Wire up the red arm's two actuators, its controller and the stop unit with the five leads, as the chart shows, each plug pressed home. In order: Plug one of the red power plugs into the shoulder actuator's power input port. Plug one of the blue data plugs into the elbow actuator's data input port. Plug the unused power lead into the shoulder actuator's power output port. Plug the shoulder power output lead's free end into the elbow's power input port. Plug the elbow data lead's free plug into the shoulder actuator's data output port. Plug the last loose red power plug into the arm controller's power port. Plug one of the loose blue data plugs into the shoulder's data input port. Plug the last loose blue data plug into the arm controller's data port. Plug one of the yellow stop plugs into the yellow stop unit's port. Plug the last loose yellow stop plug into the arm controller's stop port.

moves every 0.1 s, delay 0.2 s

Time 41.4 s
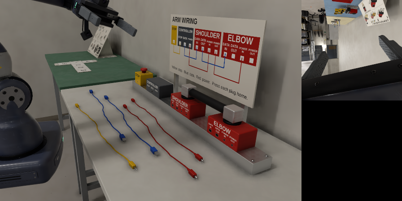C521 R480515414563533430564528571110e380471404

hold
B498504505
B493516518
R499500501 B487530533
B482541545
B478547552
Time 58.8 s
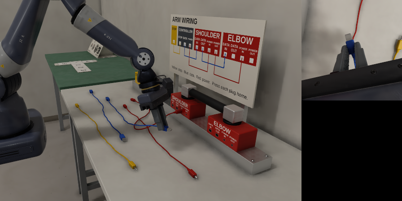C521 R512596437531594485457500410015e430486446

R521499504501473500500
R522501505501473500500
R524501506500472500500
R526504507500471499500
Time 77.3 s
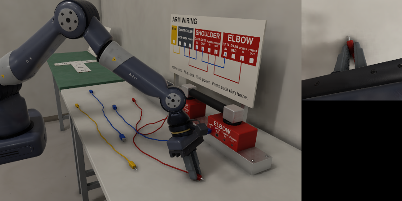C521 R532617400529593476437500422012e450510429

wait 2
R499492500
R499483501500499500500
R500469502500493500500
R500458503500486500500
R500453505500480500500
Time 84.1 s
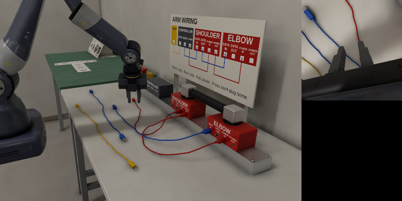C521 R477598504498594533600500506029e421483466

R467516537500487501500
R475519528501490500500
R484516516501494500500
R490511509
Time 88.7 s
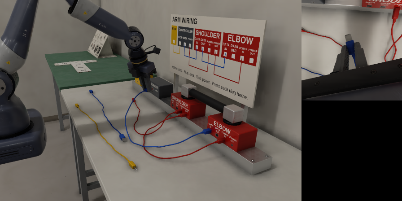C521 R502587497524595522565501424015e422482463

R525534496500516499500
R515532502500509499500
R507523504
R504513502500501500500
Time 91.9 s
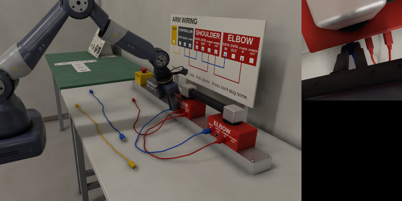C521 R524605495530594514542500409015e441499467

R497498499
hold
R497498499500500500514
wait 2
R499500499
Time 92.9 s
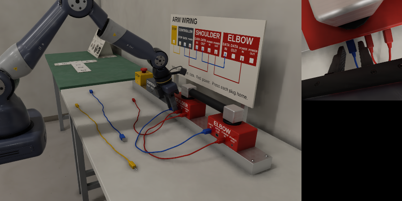C521 R523604495530594513542499409029e440498467

R468475518501484500500
R462483533500474500500
R461494545500466500500
R463502550500462500500
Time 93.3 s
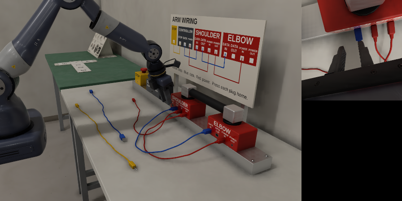C521 R513595500528594519558500418029e431490467

R465504549501461500500
R466506548501461500500
R467507548501461500500
R467512549501462501500
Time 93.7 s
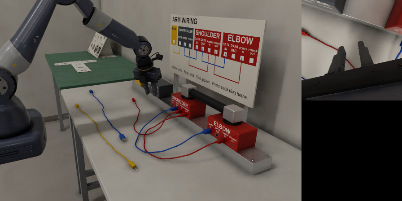C521 R497596522513594531592499462029e428490474

R468516547501465501500
R473520538501473500500
R480521528501480500500
R487517518501488500500
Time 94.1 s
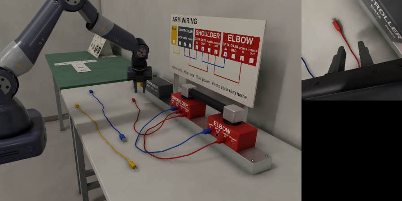C521 R482604544494594534598500519029e430497485

R492510509501495500500
R496504503
hold
R500499499
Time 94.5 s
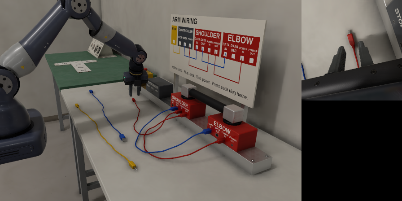C521 R478609550490594533595500530029e431501490

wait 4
R500498498
hold
R500499499
hold
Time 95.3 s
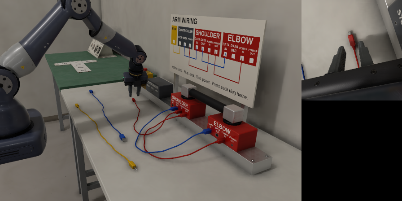C521 R479609550490594533595500530029e431501490

hold
R499505501500499500500
R499511503
R498515505
R497516505500499500500
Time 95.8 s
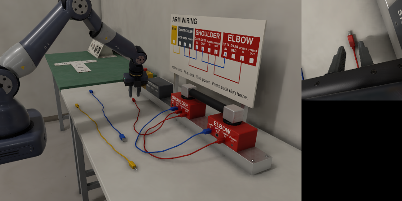C521 R479611551489594533595500531029e432503491

R498512504
R499507502
R499502500
hold
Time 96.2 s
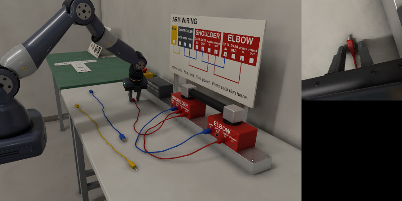C521 R478617553489594533595500532029e434507493

hold
R499499499501500500471
hold
hold
hold
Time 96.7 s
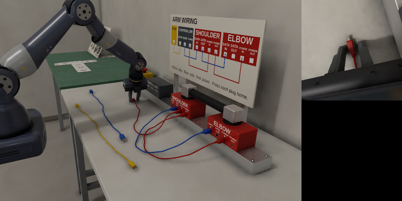C521 R478617553489594534595500532021e434507493

hold
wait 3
R500492499
R500483498500502500500
R500474497500511500500
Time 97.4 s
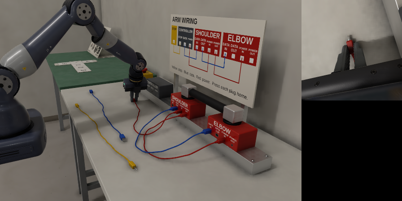C521 R478616553489594534595500532012e434506493

R501470496500522500500
R501470495500529500500
R502473494500532500500
R504478491499532500500
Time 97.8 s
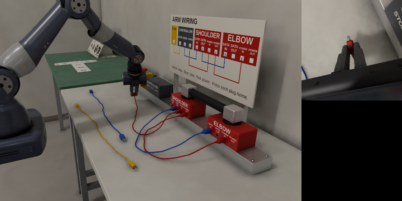C521 R478606552497594535600500509012e427497489

R506482488499532500500
R507487485500532500500
R509492482501531500500
R510497481500530500500
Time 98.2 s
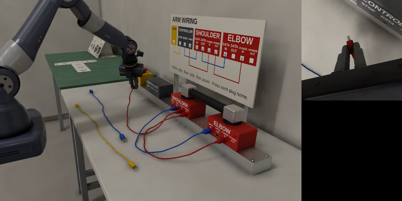C521 R481597548514594532592500461012e421490485

R511500481500530500500
R513505484500529500500
R515509488500526500500
R516514495500520500500
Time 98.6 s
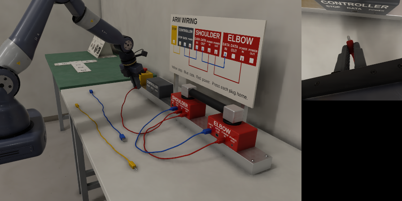C521 R485596540526594523566500425012e420488484

R514515501500514500500
R511513503
R507509503500502499500
R504505501
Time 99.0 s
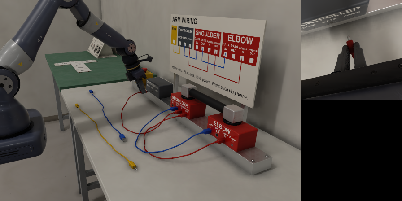C521 R492603539531594515543500410012e424494488

hold
hold
hold
R505498496
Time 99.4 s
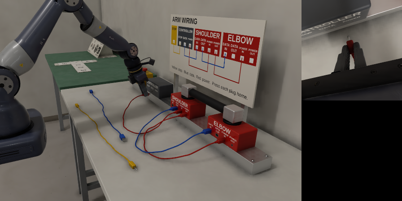C521 R493605540532594515543500410012e425495489

R510499493
R512499494
R511499497
R508499499
R505500500
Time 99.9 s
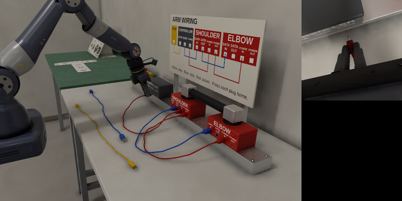C521 R498605538532594515543500410012e427497488

R504499501
R504499502
R504499502
R505498502
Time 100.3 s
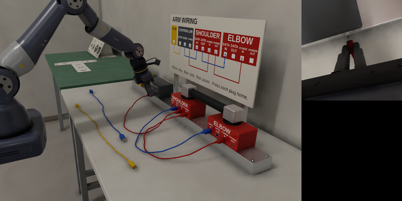C521 R500605538532594515543500410012e429498488

R506498502
R507498502
R508498503
R509498504
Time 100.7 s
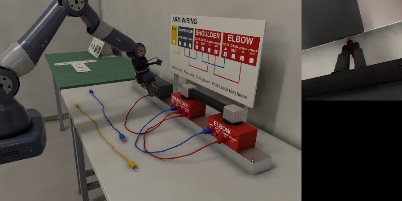C521 R502605539531594515543500410012e430499489

hold
R506498502
hold
hold
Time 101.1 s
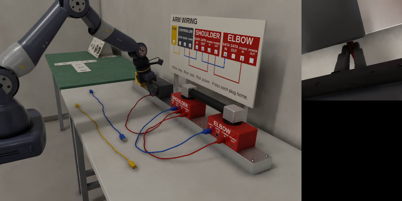C521 R502605540530594514543500410012e430500489

R502498500
R498498498
hold
R498498498
hold
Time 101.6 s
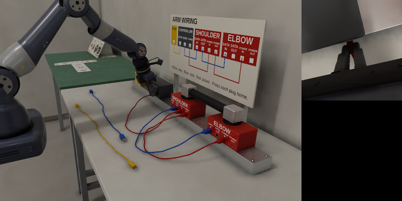C521 R503605540532594515543500410012e430499489

hold
R498498498500501500517
hold
hold
hold
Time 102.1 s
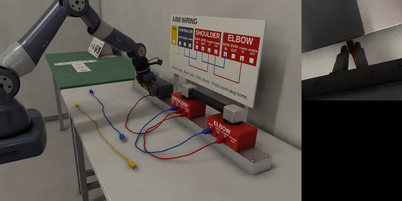C521 R502605539532594515542500409029e429499489

R498496498
R494490496
R487482488500503500500
R480476475500510501500
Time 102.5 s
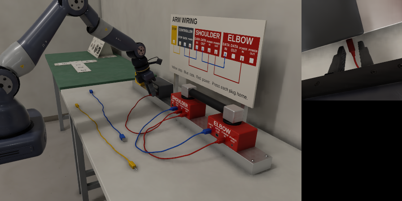C521 R501603539532594515542500409029e428497488

R477478460500519501500
R477488448500526501500
R479496443500531501500
R481500442499534501500
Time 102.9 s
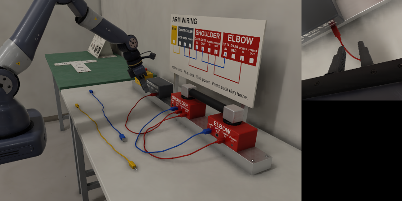C521 R492595523534594507518501402029e419486480

R482503443499536501500
R483505443500537501500
R483505442500538501500
R482506441500538501500
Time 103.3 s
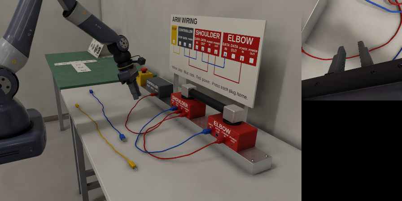C521 R483596496530595487458501409029e415481472

R483510442500536501500
R482514441500535501500
R484517448500529501500
R488520460500521500500
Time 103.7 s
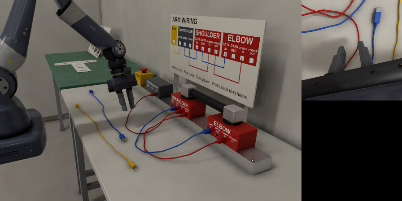C521 R476600473519595476421500439029e415479465

R491519472499514500500
R495513484499507500500
R497507491500503500500
hold
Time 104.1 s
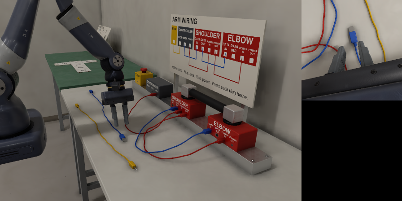C521 R472608460513595472409500458029e420481462

R499500499
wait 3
R500500500
hold
R500500500
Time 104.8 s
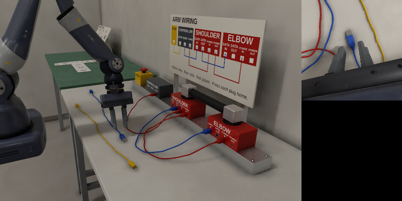C521 R472609460513595472409500459029e421482462

R500500500
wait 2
R500505498
R501511497
R502516495499501500500
R503516495
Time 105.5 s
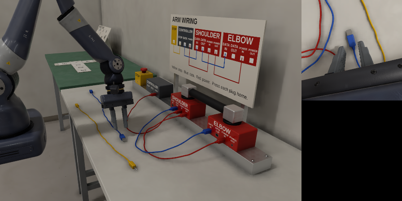C521 R472611459513595472409500459029e423483462

R502512496500500500500
R500508497
hold
hold
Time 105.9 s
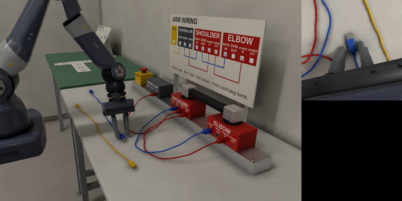C521 R473617458512595471408500460029e428486463

hold
R500500499500500500471
hold
hold
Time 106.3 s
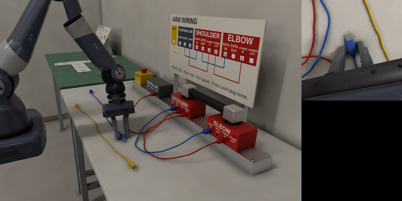C521 R473617457512595471408500460023e428486463

hold
hold
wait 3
R500491501
R502482503500498500500
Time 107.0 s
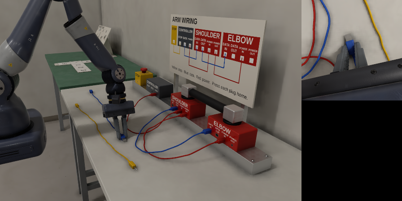C521 R473617457512595471409500460015e428487463

R505468507500489500500
R509458512500479500500
R515462522500471500500
R522473531500465501500
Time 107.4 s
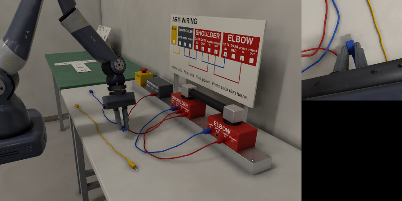C521 R475605461517595474417500445015e418480461

R527483536500462501500
R527491536501462500500
R526496535501464500500
R525499533501465500500
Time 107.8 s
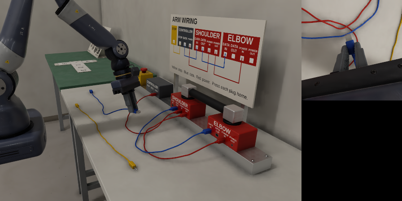C521 R486596476528595486458499409015e416479463

R524501532500466500500
R524502531500468500500
R525504533501469500500
R527507532501471500500
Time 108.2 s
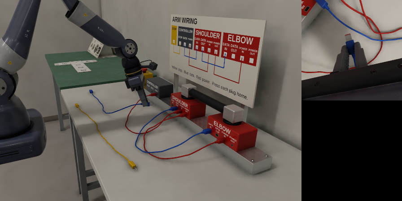C521 R497597490531595501507499400015e422483466

R526512526501477500500
R523516519501484499500
R516515511500492499500
R509510505
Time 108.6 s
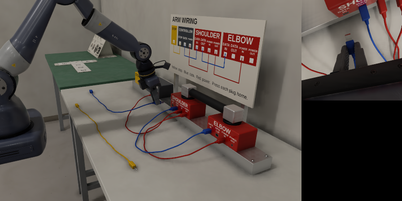C521 R509602502528595513541500409015e432491470

R503505502
hold
hold
hold
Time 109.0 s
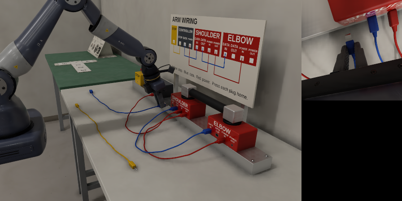C521 R511605504528595513543500410015e435494471

hold
hold
R499499498
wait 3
R503499497
R508499494
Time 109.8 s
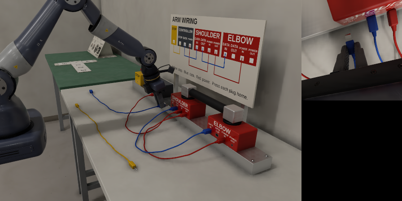C521 R511605503528595513543500410015e435494471

R509499494
R508499496
R506499499
R505499501
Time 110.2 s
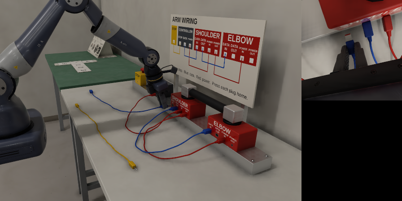C521 R515605501528595513543500410015e437496470

R504499502
R504499502
R505499502
R505499502
